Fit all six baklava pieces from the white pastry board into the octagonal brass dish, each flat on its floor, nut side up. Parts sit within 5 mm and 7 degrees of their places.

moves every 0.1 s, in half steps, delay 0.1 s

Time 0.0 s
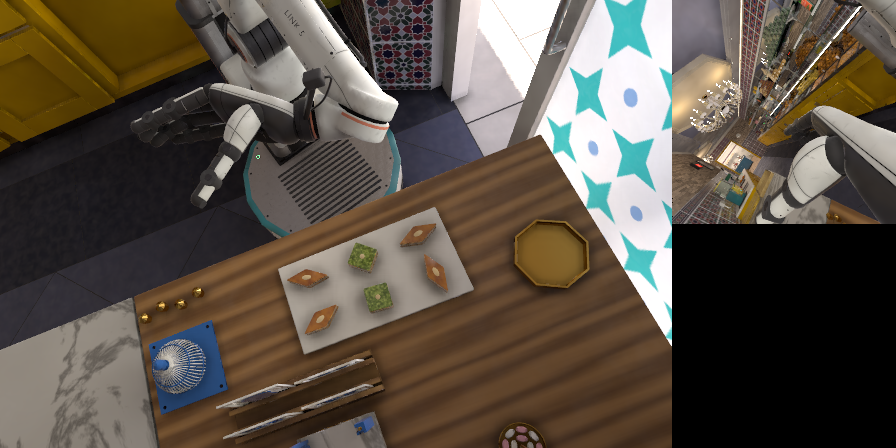C568 R413635325424496435435501576136t521485675i530648677m506649678r482650673l460647646e428605421

hold
R498500502 B501505500
B503517500
R504498503 B505533500
B507545500
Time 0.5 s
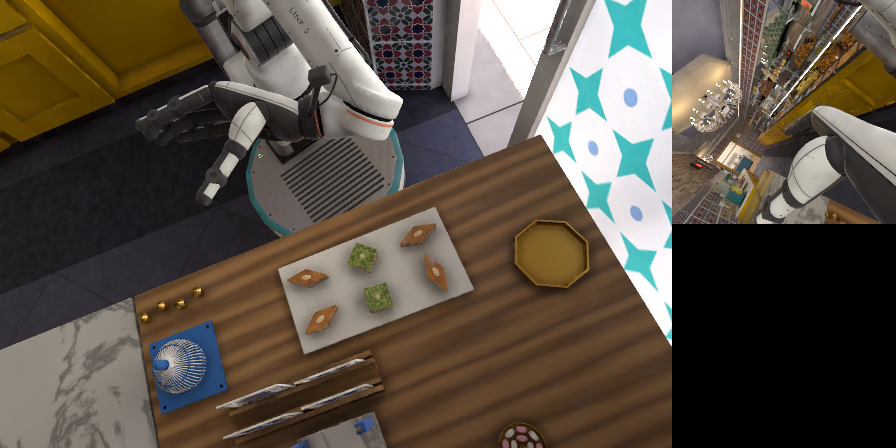C568 R416636326424496435435501576136t521485675i530648677m506649678r482650673l460647646e431605422

B508552500
B507550500
B506545500
B505531500
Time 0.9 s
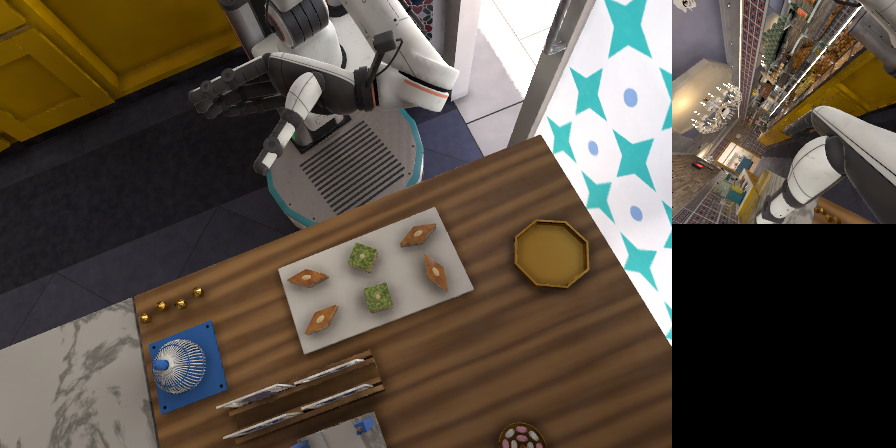C568 R440635338424496435435501576136t521485675i530648677m506649678r482650673l460647646e455605433

B503516500
hold
hold
hold
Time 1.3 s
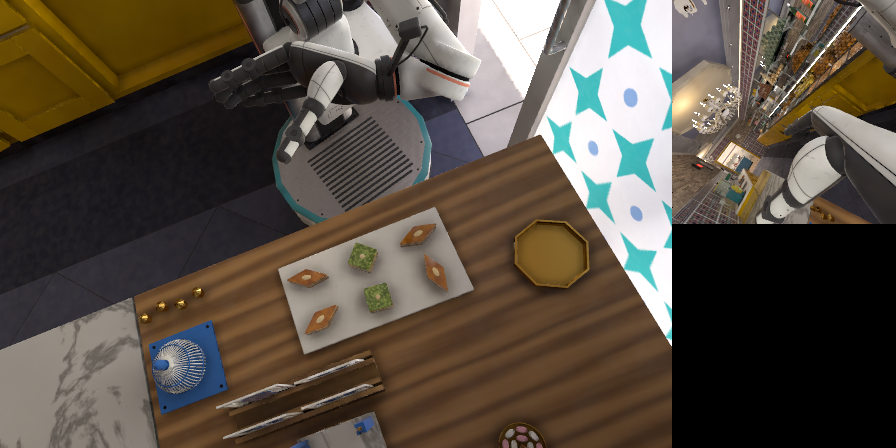C568 R443635339424496436435501576136t521485675i530648677m506649678r482650673l460647646e459605434

hold
hold
hold
hold
R498494502
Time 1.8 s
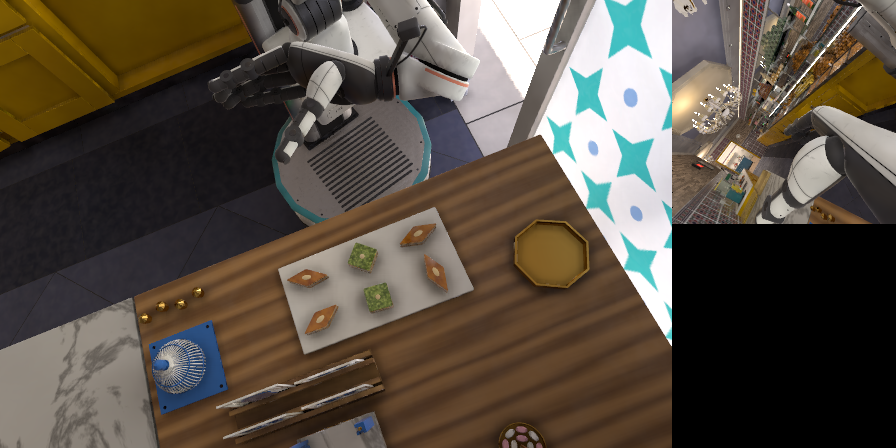C568 R443635339424496435435501576136t521485675i530648677m506649678r482650673l460647646e458605434

R498482502e500484500
R500468500e500466498
R500456500e500456500
R500448502e498456502
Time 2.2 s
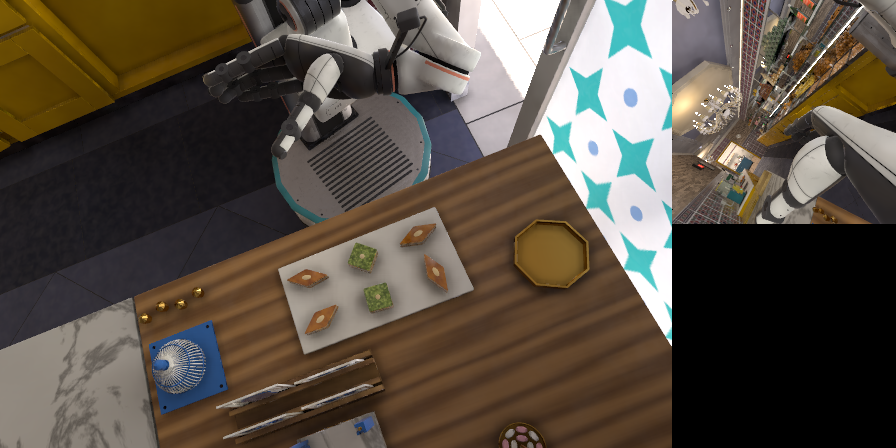C568 R443630339424496435435501576136t521485675i530648677m506649678r482650673l460647646e458601435

R498448502e497456504
R498452500e500458502
R498458500e500460500
R498460502e500460500
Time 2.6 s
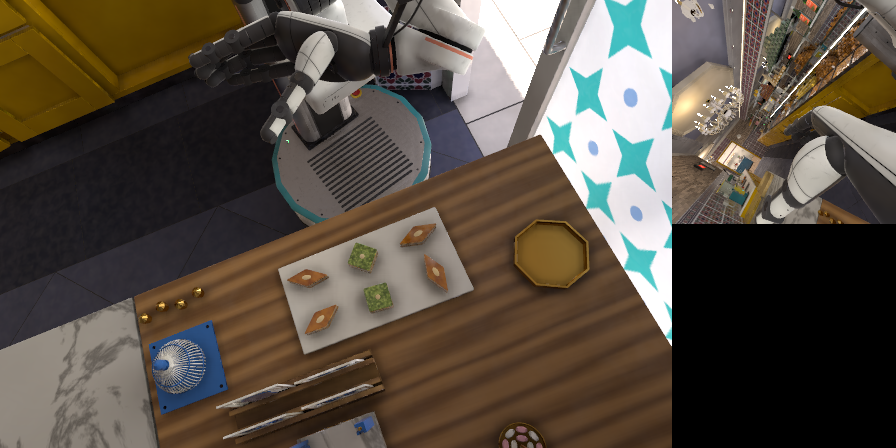C568 R443619339424496435435501576136t521485675i530648677m506649678r482650673l460647646e458592435

R500460502e500460500
R500462502e500460498
R498460500e500458498
R498462500e500460498
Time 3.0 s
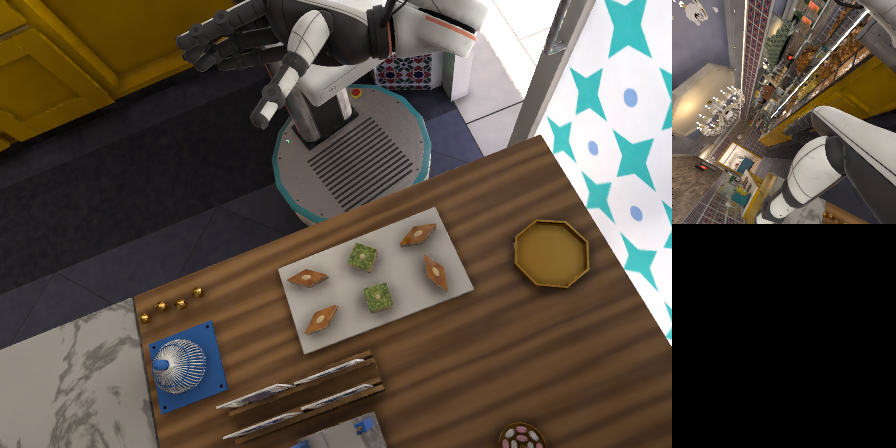C568 R443611339424496435435501576136t521485675i530648677m506649678r482650673l460647646e458583435

R498468502e503460496
R500482502e503472496
hold
hold
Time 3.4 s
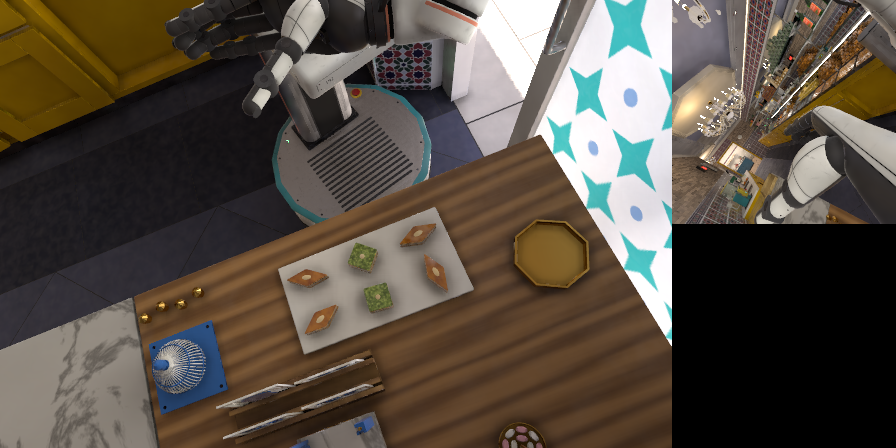C568 R443605339424496435435501576136t521485675i530648677m506649678r482650673l460647646e458575434

hold
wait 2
Ri499500500m500497500
Ri497500500m500473498r500485502l500497502
Ri494500500m501438479r501441491l502469509
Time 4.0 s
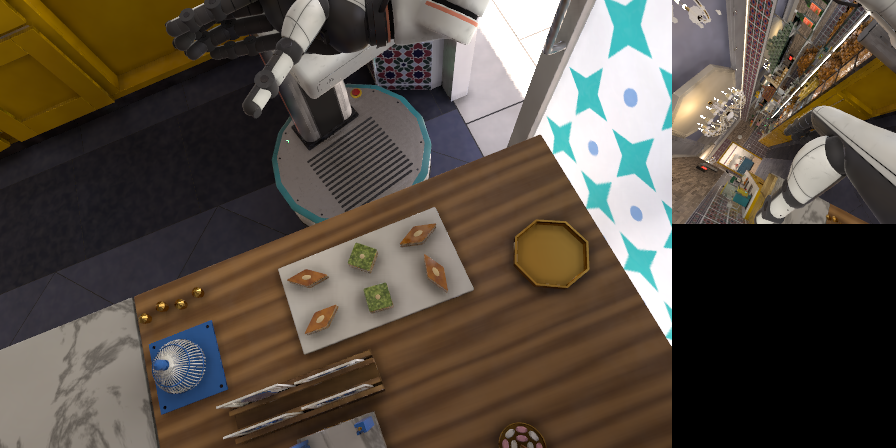C568 R443605339424496435435501576136t521485675i530648677m506649678r482650673l460647646e458575434

Ri493500499m502424446r502417458l509424494
Rm503446440r503431425l510415454
Rm502478458r502470436l506447436
Rr501495467l501487453
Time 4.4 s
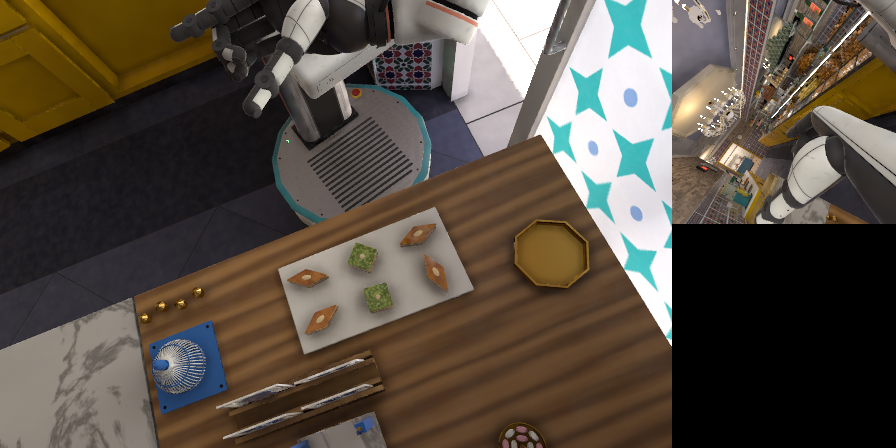C568 R443605339424496435435501576098t521484675i522644678m508564620r485557613l469557621e458575434

Rm500499491r501500492l500501479
Ri500501500m500500494r501500497l501501493
R499504496508496501500t500506501i500496500l501501495
R504512488522492503500t500511501i500490500
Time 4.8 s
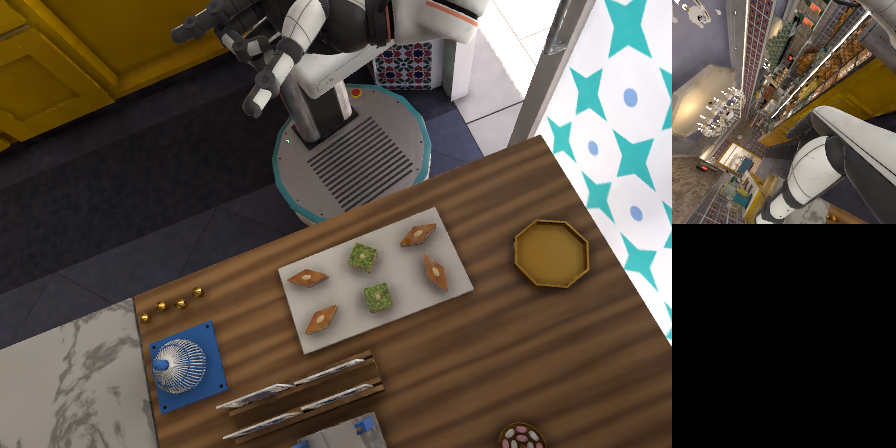C568 R443605339424496435435501576097t521484675i522643678m509562607r486557595l469555587e458575434

R507520479536486503500t500513501i500488500
R513528469547480499500t500513500i500489500
R513532466552474491500t500512500i500488500
R513536464552470487500t500512500i500488500
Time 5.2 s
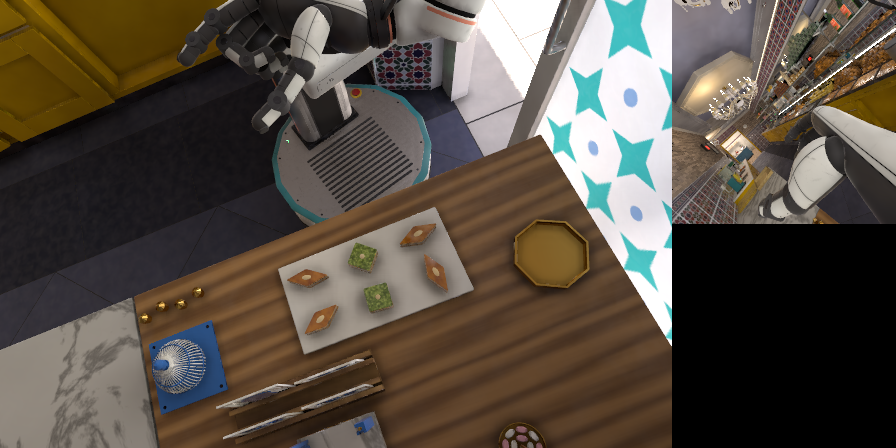C568 R445612333432516429427480565072t522501677i522628678m509562606r486557594l470556585e457574437

R511538467549468483500t500513500i500489500
R509542469545466480500t500512500i500495500
R508544471544462478500t500509500i500495500
R508546471540460475500t500503500
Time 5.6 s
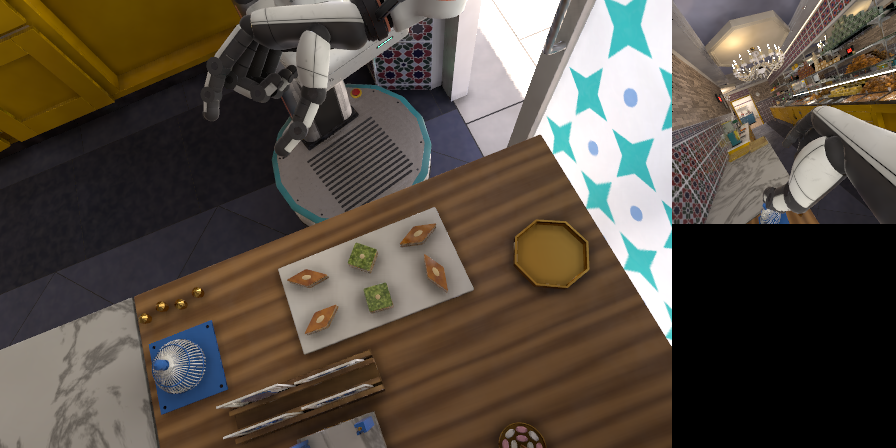C568 R448621325449545426414471541052t522515677i522616678m509562606r486557594l470556585e453574443

R504548472536462473500t500499500i500499500
R504552472534460473500t500509499i500490499m500500497r500500498l501500498
R504554474530460474500t499502500i499499500m500500499r499500500l501500500
R503558478524460475500t500509499i500492499m500500499r500500499l500500499
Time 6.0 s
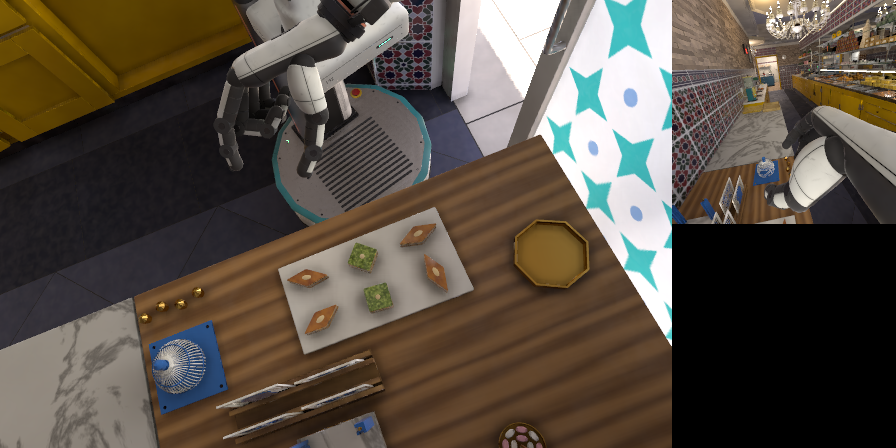C568 R451637318485574435401483504041t522522676i522609678m509562604r486557593l470556584e447574453

R503562480520460477500t500497500i500504500m500500501r500500501l500500501
R501566482515460478500m500500501
R500568484511462481500t500495501
R500572486507462483500
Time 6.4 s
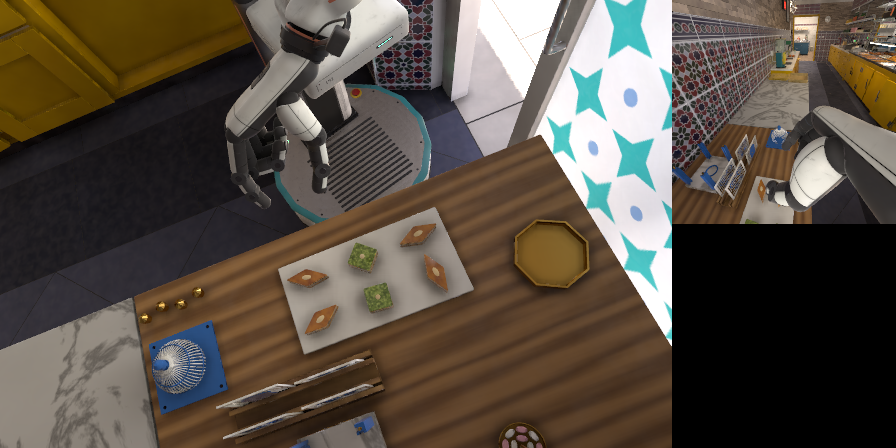C568 R454652313516583447403502474044t522521676i522611678m509562605r486557594l470556584e447574457

R500576488502464486500
R499580492499464490500
R499582496497466493500
R498586498495468495500
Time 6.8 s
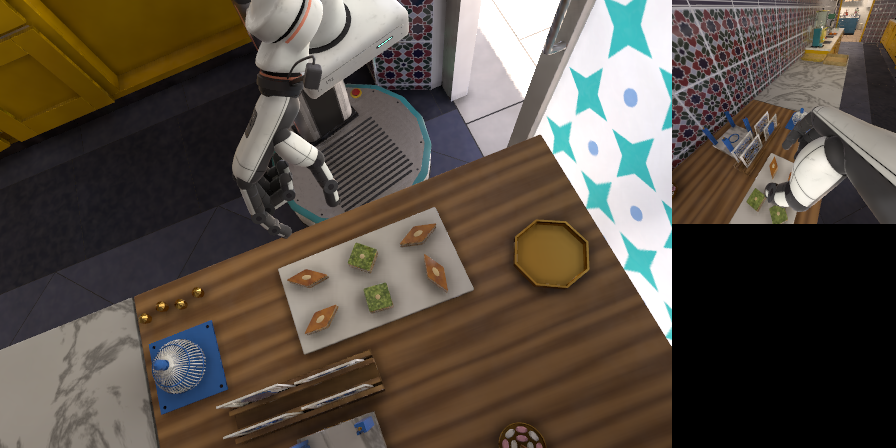C568 R456668311536582455414512451045t521520677i522612678m509562605r486557594l470556584e449574455

R500592500492468497500
R498592502492468501500
R497592506492468503500
R497588508491470505500
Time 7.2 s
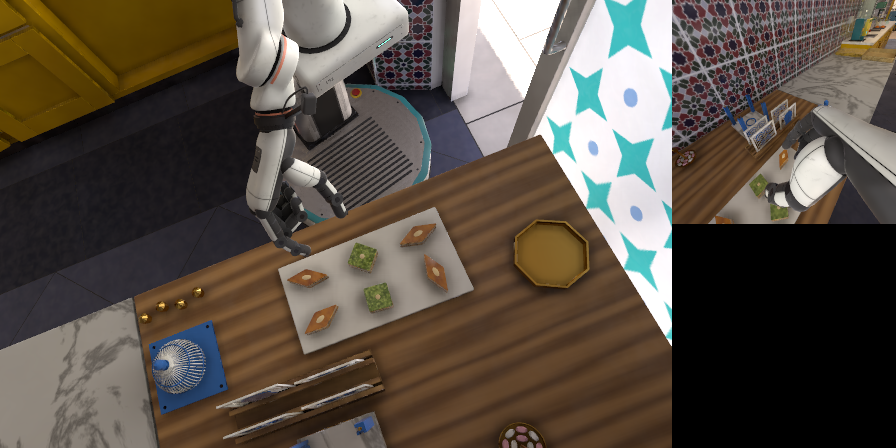C568 R457688311549579463429511430045t521520677i522612678m509562605r486557594l470556584e449574444

R497588510491472507500
R496592512491472507500
R496594516491474505500
R497594518492476501500
